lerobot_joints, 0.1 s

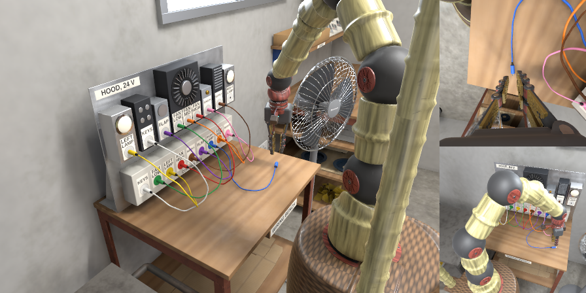R joints 37 3 32 104 -6 35 38, 423 -319 81, 4 -10 -99, 94 33 0, 19. Torso joints 171. Camera -63 692 679, 53 -71 -47, -81 -58 -4
{"j1.pos": 37.3, "j2.pos": 2.9, "j3.pos": 32.4, "j4.pos": 103.8, "j5.pos": -5.8, "j6.pos": 35.3, "j7.pos": 37.7, "grip.pos": 15, "t1.pos": 171.3}

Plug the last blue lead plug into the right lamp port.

{"j1.pos": 36.7, "j2.pos": 3.7, "j3.pos": 34.4, "j4.pos": 104.7, "j5.pos": -6.5, "j6.pos": 31.7, "j7.pos": 39.2, "grip.pos": 15, "t1.pos": 171.3}
